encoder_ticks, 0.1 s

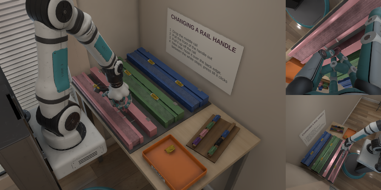R joints -23 8 144 -4 23 27, 367 126 58, 9 1 -100, 100 0 9, 11, tips 0 -7 147, 112 -36 130, 11 11 149, -10 15 150, 20 7 93. Torso joints 749. Base. Camera -37 -654 942, 41 60 -68, 81 -58 -3
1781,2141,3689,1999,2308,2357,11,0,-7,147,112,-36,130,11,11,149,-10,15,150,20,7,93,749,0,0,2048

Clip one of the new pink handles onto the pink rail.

1782,2174,3689,1992,2276,2363,0,0,-1,144,113,-37,129,11,8,148,-9,10,148,20,7,94,749,0,0,2048
